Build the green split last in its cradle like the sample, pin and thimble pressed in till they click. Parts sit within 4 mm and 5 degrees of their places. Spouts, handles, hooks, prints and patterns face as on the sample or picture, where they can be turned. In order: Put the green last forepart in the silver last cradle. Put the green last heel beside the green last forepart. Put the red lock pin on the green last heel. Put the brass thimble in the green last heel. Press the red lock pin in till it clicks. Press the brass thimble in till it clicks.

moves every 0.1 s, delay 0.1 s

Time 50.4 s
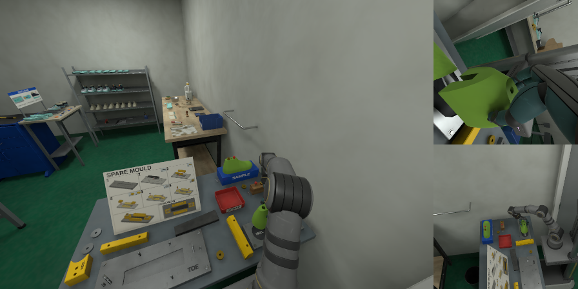C531 R552642344465593486538500407037t513513604i517564605m503563605e539567305

R501512499
hold
hold
Rt500530491m501488496
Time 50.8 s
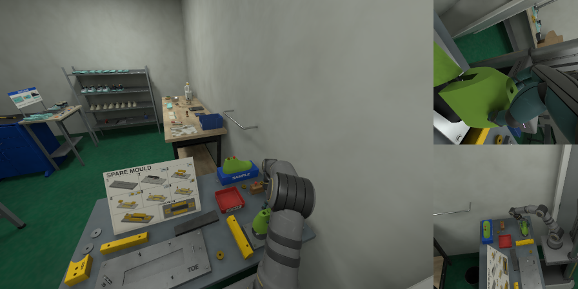C531 R553647343464593487533500406037t513513604i517564605m503563605e541568306

hold
R500500500
R501501501
R502503501501500500500
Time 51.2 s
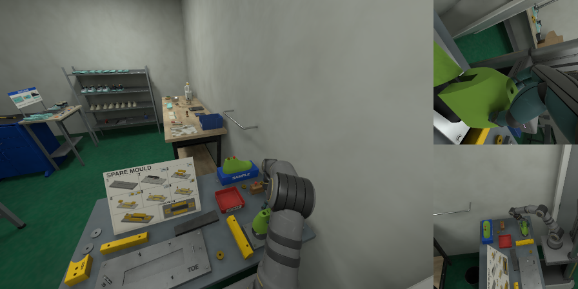C531 R553647343464593487533500406037t511513604i517564605m503563605e541568306

R503504502
R503504501
R503504501
R502505501t503530491
